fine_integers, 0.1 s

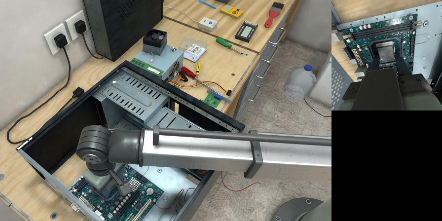R 510 -784 40, 0 0 -100, -100 6 0, 46. Camera 673 -500 759, -51 -33 -79, -55 84 1
51043,-78355,3959,-21541,22824,-21,4641

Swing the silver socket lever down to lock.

51079,-78442,3665,-21543,22818,-51,4641
